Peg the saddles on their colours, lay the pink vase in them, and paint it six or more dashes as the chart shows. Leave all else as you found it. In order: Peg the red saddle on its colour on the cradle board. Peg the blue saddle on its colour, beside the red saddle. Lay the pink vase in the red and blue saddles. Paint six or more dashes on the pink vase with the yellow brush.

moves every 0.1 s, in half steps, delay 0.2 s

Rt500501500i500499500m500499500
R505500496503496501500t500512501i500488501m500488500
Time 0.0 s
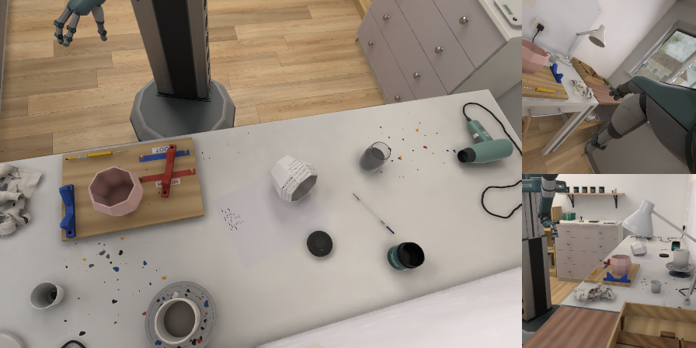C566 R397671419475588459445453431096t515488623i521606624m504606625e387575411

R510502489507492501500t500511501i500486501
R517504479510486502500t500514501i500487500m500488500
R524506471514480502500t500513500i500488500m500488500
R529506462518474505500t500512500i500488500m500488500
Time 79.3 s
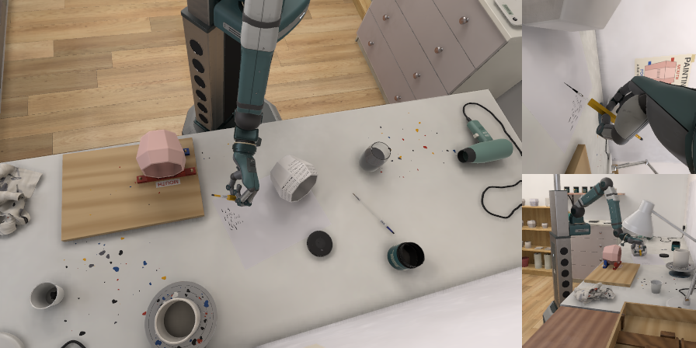C566 R504704316453570447550472418003t518531606i519555608m506542569e514588392

R494516496500502500500
R486518493
R481514493500504500500
R480504496500504500500
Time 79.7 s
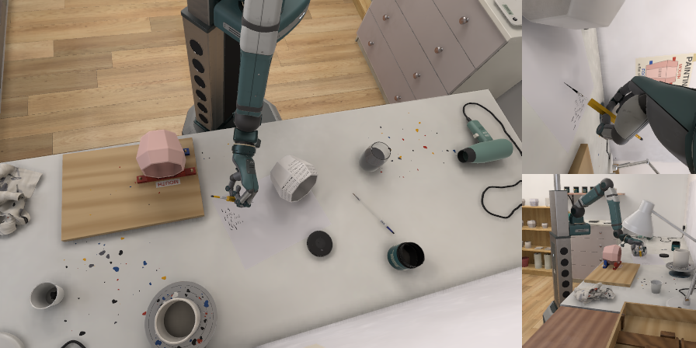C566 R504705315453570447550472418003t518531606i519555608m506542569e513589391

R481500498500504500500
R484498499
R497490504
R508480507
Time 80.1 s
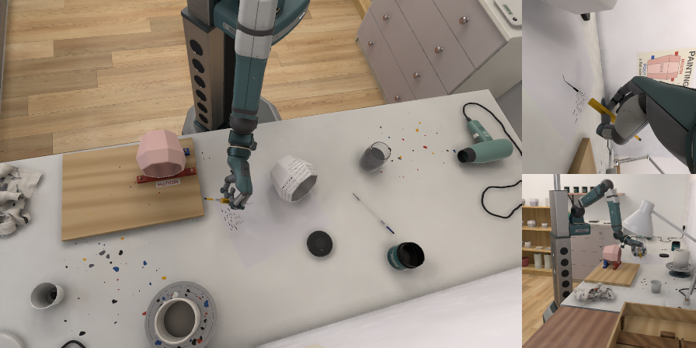C566 R500707314451570448548472417003t518531606i519555608m506542569e512591390

R507470510
R495464509502502499500
R474458519501506497500
R454456533503512496500
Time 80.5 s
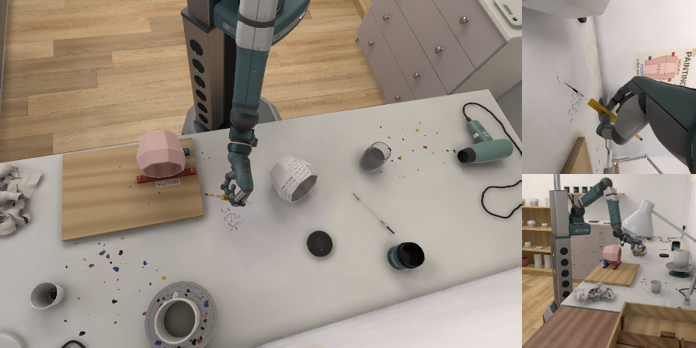C566 R500704316452570448548472417003t518531606i519555608m506542569e512588392

R436452543504516494500
R427446550503520492500
R422444555503522492500
R421444557506522493500
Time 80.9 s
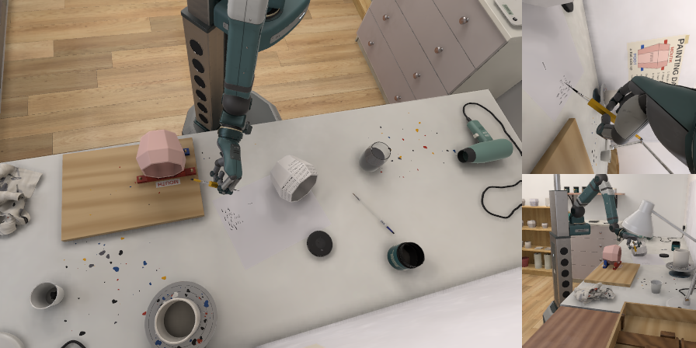C566 R490694323450573454539472412003t518531606i519555608m506542569e509579400

R419446558505524491500
R415448558504526489500
R410452558505528487500
R408458557507530486500
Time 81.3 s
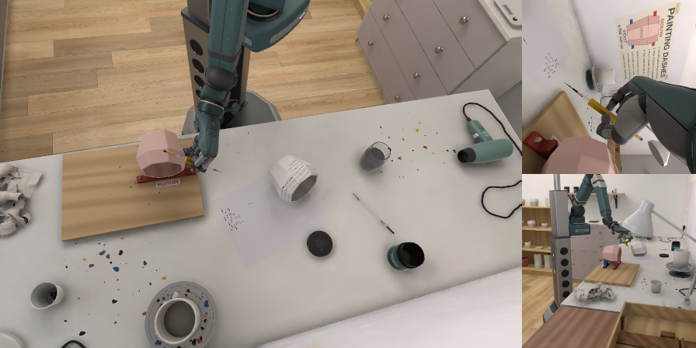C566 R475682335448578465522472407003t518531606i519555608m506542569e504569413

R407464555506532484500
R406470554505532482500
R409476550504534480500
R414482547504532480500
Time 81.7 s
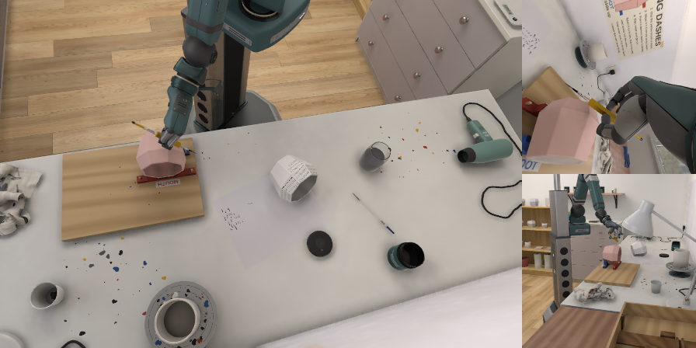C566 R456674346451584478499475403003t518531606i519555608m506542569e502562426

R423484543503530483500
R434488538502524486500
R453504527500518491500
R474520515500510496500
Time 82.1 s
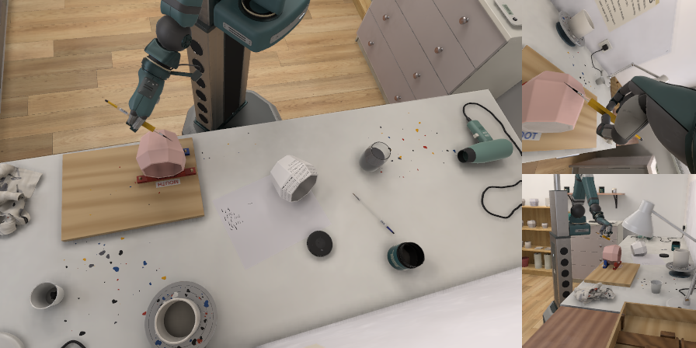C566 R442671354458590489478478405003t518531606i519555608m506542569e499560433

R488520508
hold
R499502503
R500500500
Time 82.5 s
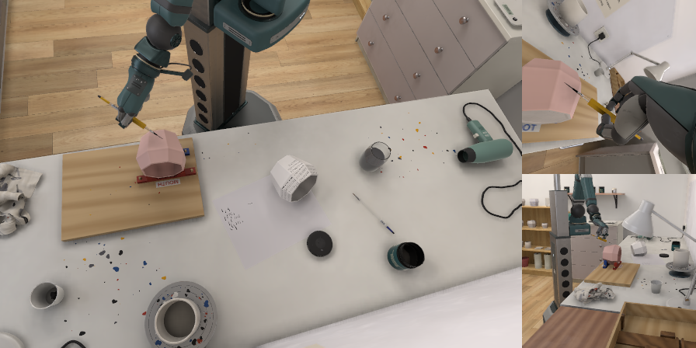C566 R436674357462592493469480407003t518531606i519555608m506542569e496561432

hold
hold
hold
R500504500
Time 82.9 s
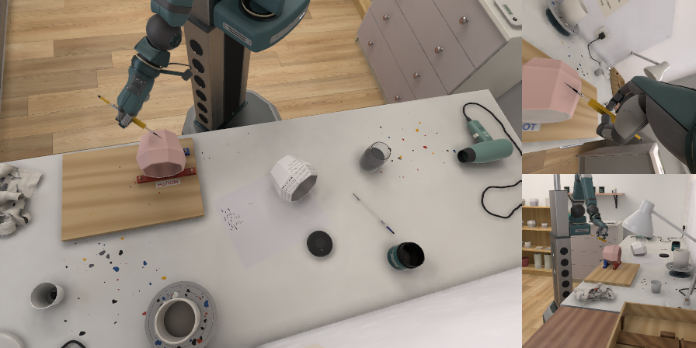C566 R436674358462592493469480407003t518531606i519555608m506542569e496561432

R498508501
R496514500
R494516501500502500500
R496512500
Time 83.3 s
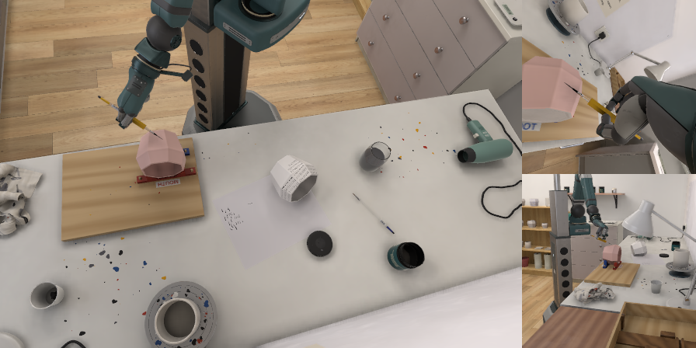C566 R436675358461592493469480407003t518531606i519555608m506542569e495561432

hold
R502498495500498500500
R501496488
hold
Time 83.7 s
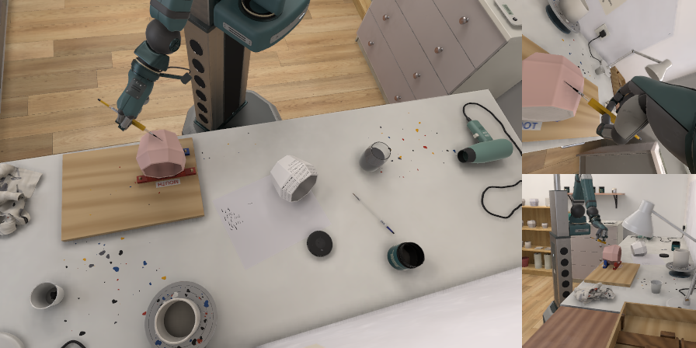C566 R435677358462592493468480407003t518531606i519555608m506542569e494562430

R500498496
R504492500
R507486501
R501488506
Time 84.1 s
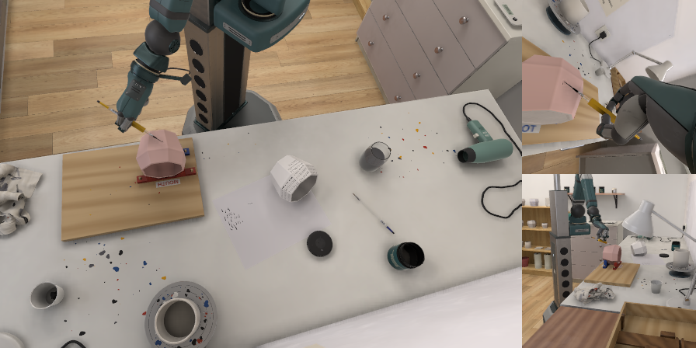C566 R435676356462592493469480407003t518531606i519555608m506542569e494563430

R492496511500502500500
hold
hold
hold
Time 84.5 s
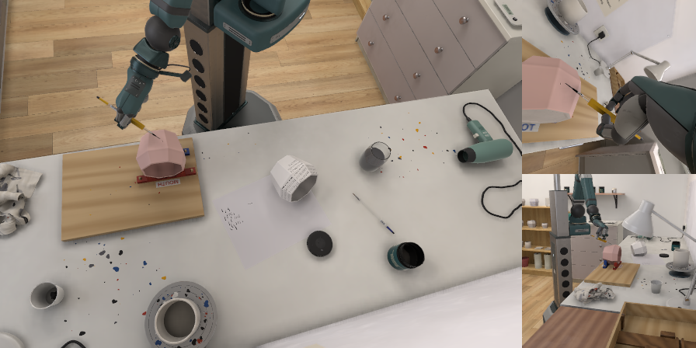C566 R435674357462592493468480407003t518531606i519555608m506542569e495561431

R496510502
R492516502500502500500
R494514501
R497504499500500500500
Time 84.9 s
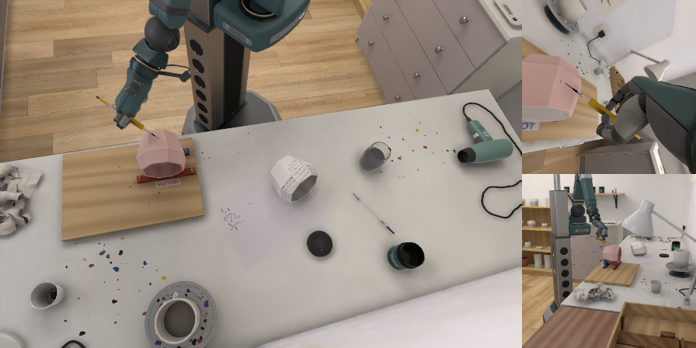C566 R434676358462592493468480407003t518531606i519555608m506542569e495562431

R501498493
R500496487500498500500
hold
R503498496
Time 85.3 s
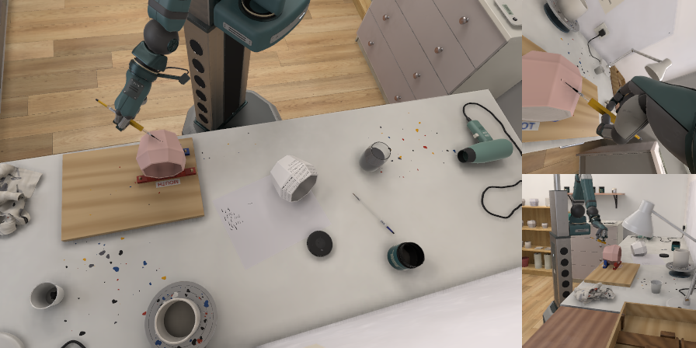C566 R434677357462592493468480408003t518531606i519555608m506542569e493563430

R504492500
R505486502
R499490507
R493496512500502500500
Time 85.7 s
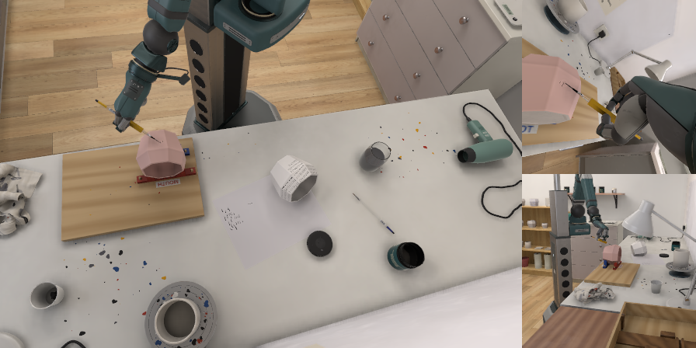C566 R434675356462592493468480407003t518531606i519555608m506542569e494563430

hold
hold
hold
R496508500500500500500
